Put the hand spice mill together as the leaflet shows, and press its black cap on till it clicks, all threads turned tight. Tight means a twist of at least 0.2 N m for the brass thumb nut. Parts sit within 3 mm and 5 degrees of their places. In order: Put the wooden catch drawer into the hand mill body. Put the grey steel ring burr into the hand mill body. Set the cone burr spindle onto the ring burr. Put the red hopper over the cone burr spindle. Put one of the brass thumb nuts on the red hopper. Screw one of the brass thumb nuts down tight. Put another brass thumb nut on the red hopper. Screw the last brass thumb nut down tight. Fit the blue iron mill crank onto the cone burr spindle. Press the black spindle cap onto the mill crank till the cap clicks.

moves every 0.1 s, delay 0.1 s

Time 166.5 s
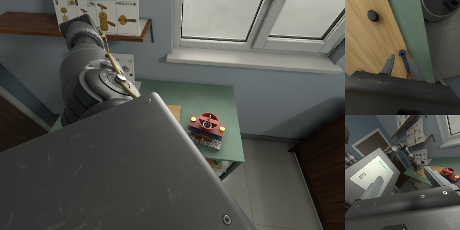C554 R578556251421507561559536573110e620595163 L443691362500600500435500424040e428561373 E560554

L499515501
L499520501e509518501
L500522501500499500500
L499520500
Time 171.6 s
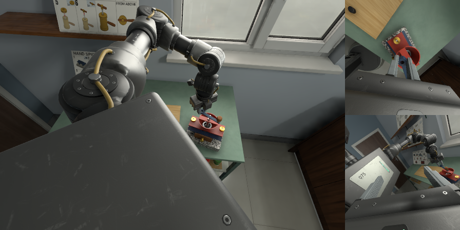C554 R578556251421507561559536573110e620595163 L537649365508599511589488544021e482558383 E560554

L523504498493487505500e530493494
L514510499496494503500e521498495
L505511500499498501500e511502497
L501508500
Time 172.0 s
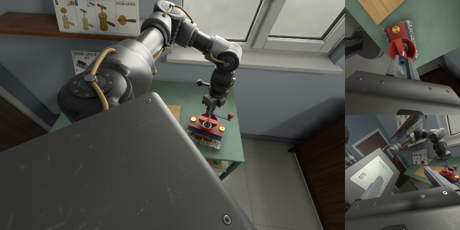C554 R578556251421507561559536573110e620595163 L546650364499600501579500561021e495556381 E560554

hold
hold
hold
L500500499
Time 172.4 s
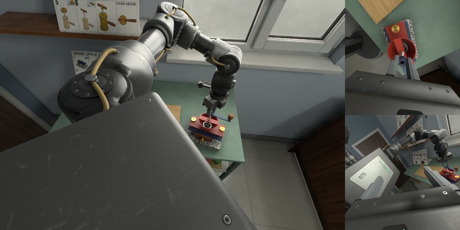C554 R578556251421507561559536573110e620595163 L547652364499600501579500562021e496556381 E560554

L499502500
L499504500499499499500
L499506500
L499506500
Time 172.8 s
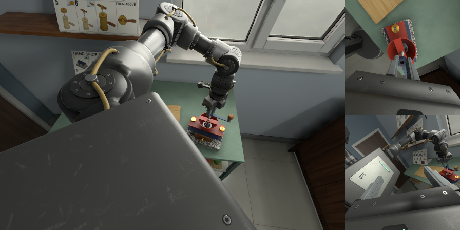C554 R578556251421507561559536573110e620595163 L546653364499600501578500562021e496557381 E560554

L499506500
L500506499
L500506499
L500505500
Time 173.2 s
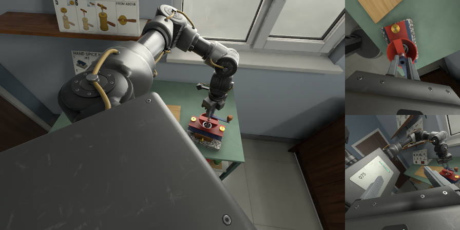C554 R578556251421507561559536573110e620595163 L546656364500600500578500563021e495559381 E560554

L500505500
L500506500
L500506500
L500506500
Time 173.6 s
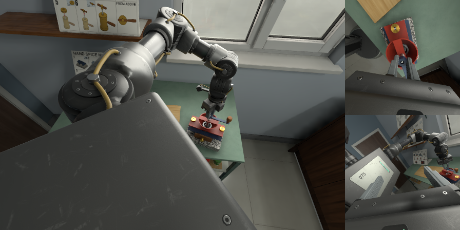C554 R578556251421507561559536573110e620595163 L546658364500600500578500562021e496560381 E560554

L500506500
L500506500
L500506500
hold
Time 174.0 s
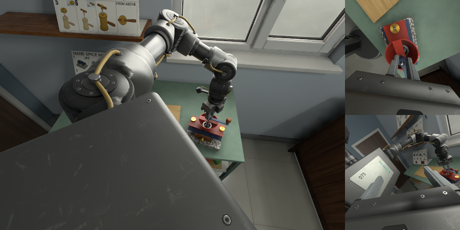C554 R578556251421507561559536573110e620595163 L546661364500600500578500562021e496562380 E560554

L499502500
L499500500
hold
hold
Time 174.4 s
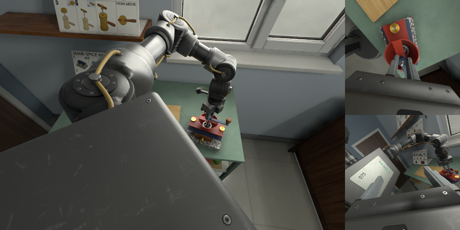C554 R578556251421507561559536573110e620595163 L546661364500600500578500562021e496562381 E560554

hold
hold
hold
L500500500500500500515
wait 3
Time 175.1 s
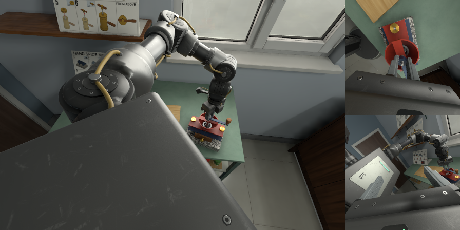C554 R578556251421507561559536573110e620595163 L546661364500600500578500562026e496562380 E560554

hold
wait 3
L499496500
L499491500
L500482500
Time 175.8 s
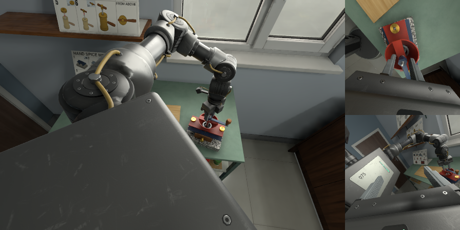C554 R578556251421507561559536573110e620595163 L546660364500600500578500562036e496562380 E560554

L498476500501501499500
L491475501504503498500
L481482501508505496500
L468495502512509493500
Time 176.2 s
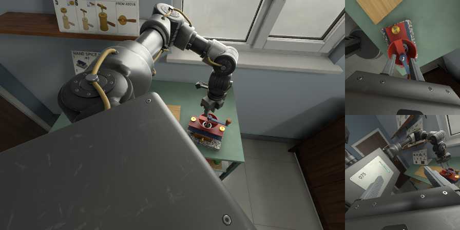C554 R578556251421507561559536573110e620595163 L544652364502600503580496561036e493558382 E560554

L459507502515512492503
L453517501514514494500
L451522500513515497503
L451526499510515502500e466514501
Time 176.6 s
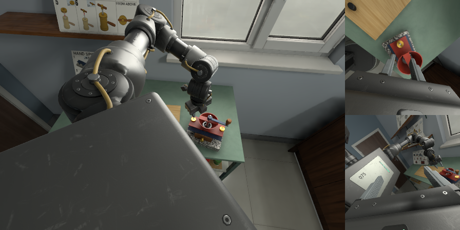C554 R578556251421507560559536573110e620595163 L529655365513597521587479545040e479559384 E560554

L451528498508515505500e468514499
L451529498506514507500e468514498
L449531498505514507500e466513495
L449532499505514508500
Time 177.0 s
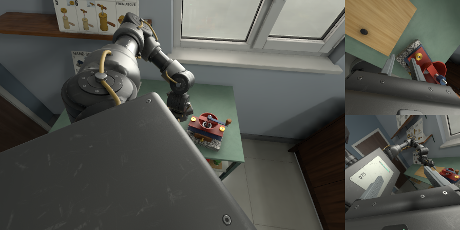C554 R578556251421507561559536573110e620595163 L509666364511595528595482524040e465565383 E560554

L449533499505514508500
L449534499505514509500
L450534498504513509500
L453534498503512508500
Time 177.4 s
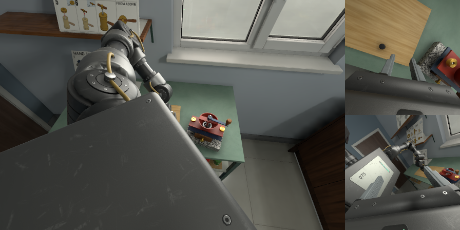C554 R578556251421507561559536573110e620595163 L489679363506594533600492505040e454570381 E560554

L458532499503510506500e475513491
L470526501502507503500e483512492
L481520502501504501500e492509495
L493513502
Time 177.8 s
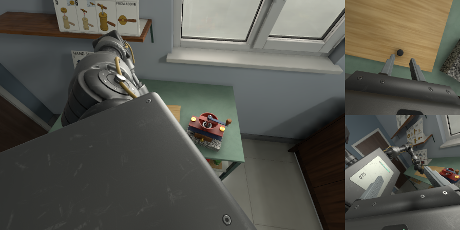C554 R578556251421507561559536573110e620595163 L475691363502593536600500493040e446575377 E560554

L499508501
hold
L501501500
hold
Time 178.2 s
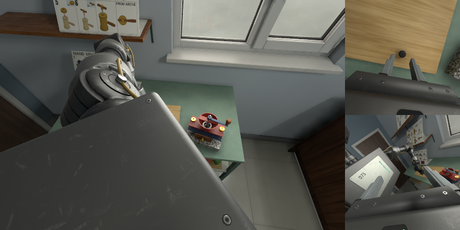C554 R578556251421507561559536573110e620595163 L473694364503593536600500492040e445577377 E560554

hold
L500505502
L501511505
L501518508
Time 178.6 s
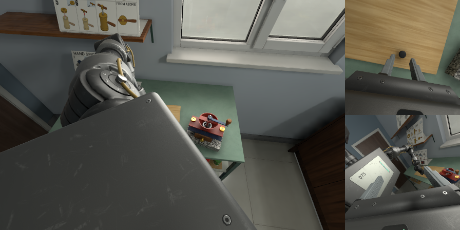C554 R578556251421507561559536573110e620595163 L474695364503593536600500492040e446578377 E560554

L501521509
L501517507e503511497
L501510504e499508497
L500504502e497504498
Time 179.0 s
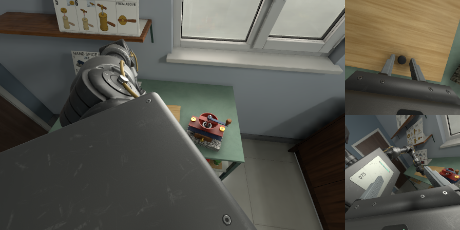C554 R578556251421507561559536573110e620595163 L474702367503593536600500492040e449582376 E560554

hold
L500500500
L500500499500500500470
hold
L500500500
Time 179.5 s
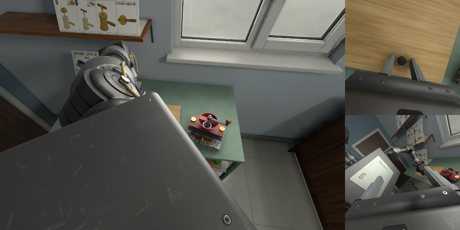C554 R578556251421507561559536573110e620595163 L474703368503593536600500492040e448583375 E560554

hold
hold
hold
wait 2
L500496500
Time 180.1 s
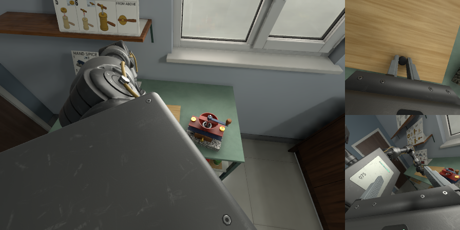C554 R578556251421507561559536573110e620595163 L474703368503593536600500492021e448583375 E560554

L502490500500501500500
L509480499500503500500
L518471499500505500500
L532463499500508500500
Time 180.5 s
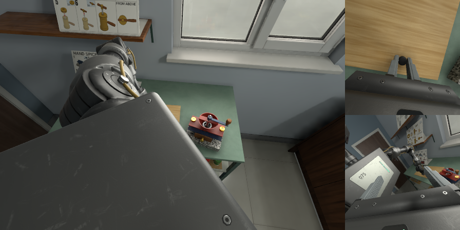C554 R578556251421507561559536573110e620595163 L476698367504593536599500490021e447580376 E560554

L543459498500511500500
L550458497500514500500
L551458497500515500500
L551459497500515501500e530489509
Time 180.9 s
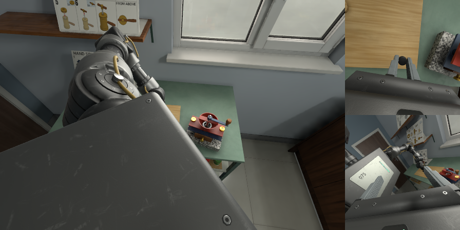C554 R578556251421507561559536573110e620595163 L493682367510593534597499474021e448574378 E560554

L552460497501515501500e537490510
L552462498501515501500e539490509
L553463497500516500500e539487506
L552465497500516500500
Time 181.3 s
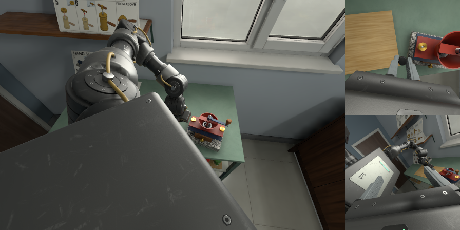C554 R578556251421507561559536573110e620595163 L513666366517593532589500455021e460569382 E560554

L552465497500515500500
L552467497500515500500
L551469496500515501500
L546477496501513500500
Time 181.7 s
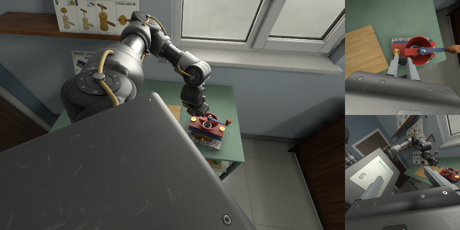C554 R578556251421507561559536573110e620595163 L533653365523593528578500437021e474564383 E560554

L540487497500510500500
L526500498500506500500
L514508500
L504510500
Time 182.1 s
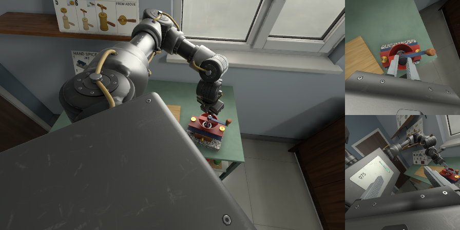C554 R578556251421507561559536573110e620595163 L547649364525593525570500428021e484561383 E560554

L501507500
hold
L500501499
hold
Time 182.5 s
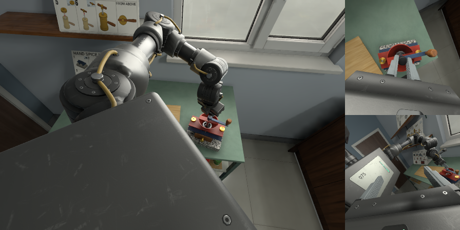C554 R578556251421507561559536573110e620595163 L548652364526593525570500428021e486563382 E560554

hold
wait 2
L500501500
L501504500
L501506500
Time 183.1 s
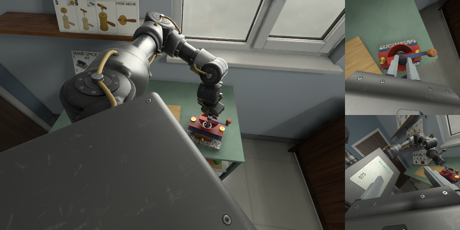C554 R578556251421507561559536573110e620595163 L547652364526593525570500428021e486563382 E560554

L500506500
L499506500
L499506500
L500506500
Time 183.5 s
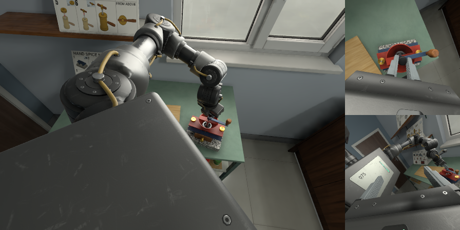C554 R578556251421507561559536573110e620595163 L548654364526593525570500428021e486565382 E560554

L500506500
L500507500
L500506500
L500504500
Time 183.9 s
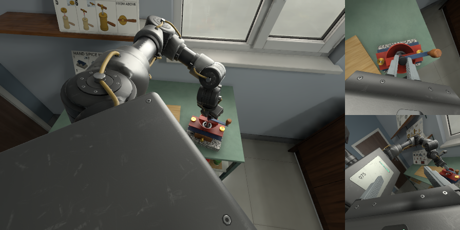C554 R578556251421507561559536573110e620595163 L548657364526593525570500428021e486566382 E560554

L500500500
hold
hold
hold
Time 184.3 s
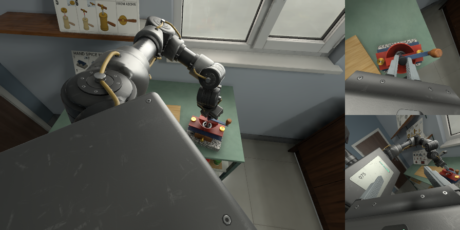C554 R578556251421507561559536573110e620595163 L548657364526593525570500428021e486567382 E560554

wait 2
L500502500
L500504500
L500506500
L500507500
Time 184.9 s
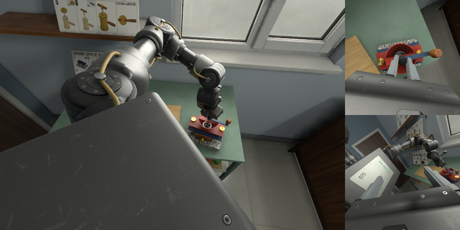C554 R578556251421507561559536573110e620595164 L548657364526593525570500428021e486567382 E560554

hold
L501507501
hold
hold
L500504501499500500500
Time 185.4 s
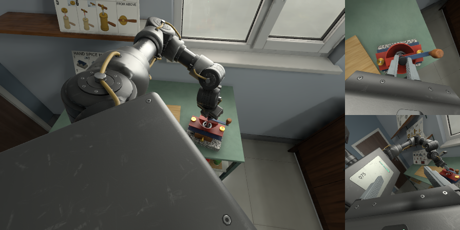C554 R578556251421507561559536573110e621595164 L548657364526593526570500428021e486567382 E560554

L500502501499499499500
L500500501
L500498501499500498500
L500497500
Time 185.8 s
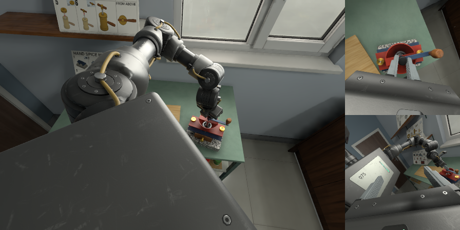C554 R578556251421507561559536573110e620595163 L547657364527593525570499429021e485567382 E560554

hold
hold
hold
hold
L501500500
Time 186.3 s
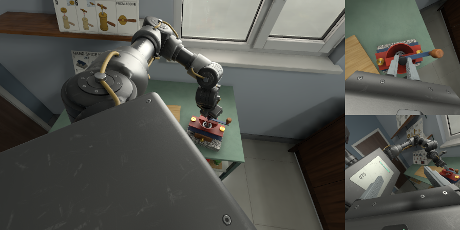C554 R578556251421507561559536573110e620595163 L547657364528593525570498429021e484567382 E560554

hold
L500501500
L500502500
hold
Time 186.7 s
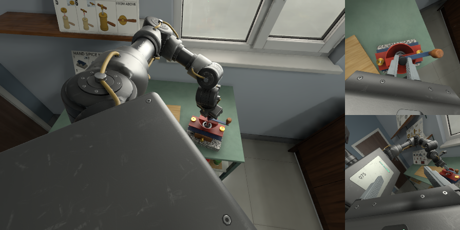C554 R578556251421507561559536573110e620595163 L548657364528593525570498428021e484567382 E560554

hold
hold
L500501500499500500514
hold
hold
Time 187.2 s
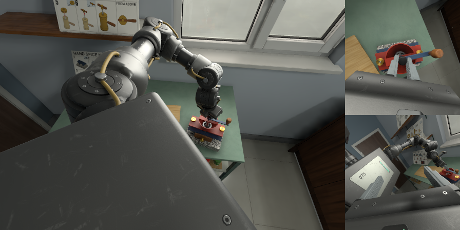C554 R578556251421507561559536573110e620595163 L547657364528593525570498429021e484567382 E560554

hold
hold
hold
hold
hold
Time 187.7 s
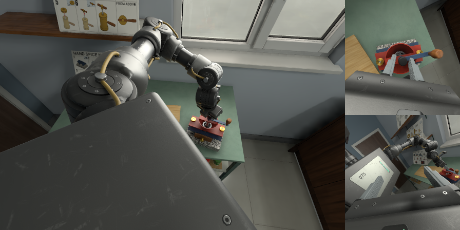C554 R578556251421507561559536573110e620595163 L547657364528593524570498429035e484567382 E560554

hold
hold
L499496499
L497490497
L493482494
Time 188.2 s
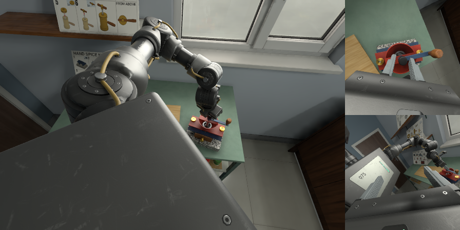C554 R578556251421507561559536573110e620595163 L547656364528593524570498429035e483567382 E560554

L488476490
L481474483
L475474476e505479502
L471475472e514470500
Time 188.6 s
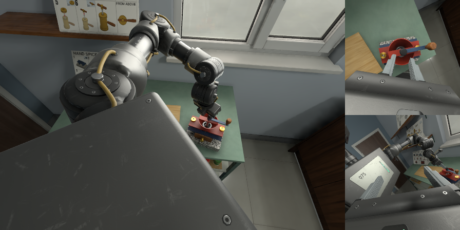C554 R578556251421507560559536573110e620595163 L542647359528593524570497429035e482563383 E560554

L470477472e522465499
L475483477e523472498
Re500498499 L482489484e522478496
L491494493e515485498
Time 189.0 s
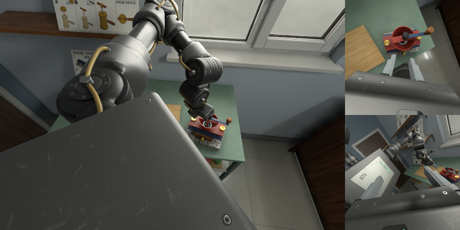C554 R578554251421507560559536573110e621594164 L532638349529593524570497428035e488550383 E560554

Re498497498 Le509492498
Re498500499
L500499500500500500500
hold
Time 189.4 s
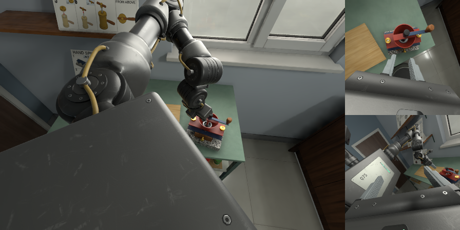C554 R578555251421507561559536573110e621595163 L530638348528593524570497429035e491547382 E560554

hold
hold
hold
hold
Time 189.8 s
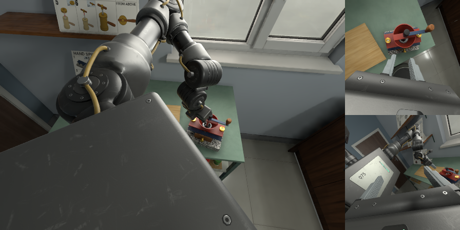C554 R578556251421507561559536573110e620595163 L530639348528593524570497429035e491548382 E560554

hold
hold
hold
hold
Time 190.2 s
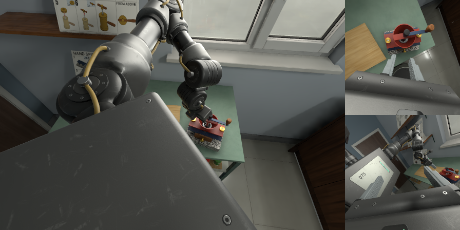C554 R578556251421507561559536573110e620595163 L530639347528593524570497429035e492548382 E560554

hold
hold
hold
hold
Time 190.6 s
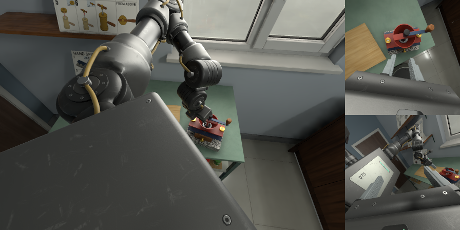C554 R578556251421507561559536573110e620595163 L530639348528593524570497429035e491548382 E560554

done
